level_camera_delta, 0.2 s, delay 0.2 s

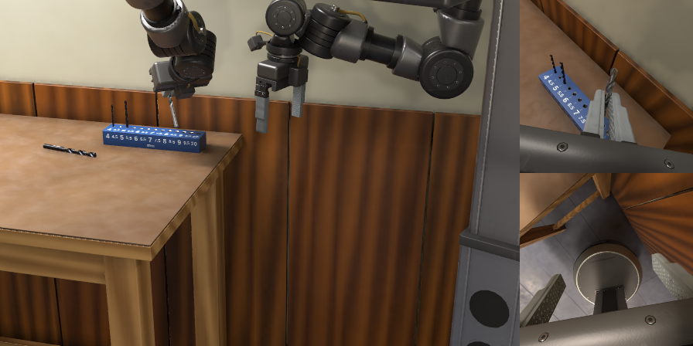R 39 499 1505, -5 100 4, 59 0 81, 110. L -187 470 1600, -34 57 75, 91 0 41, 7. Camera 593, 0 38 93, 100 0 0

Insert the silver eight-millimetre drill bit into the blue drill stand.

R500500500 L495500510520500508493
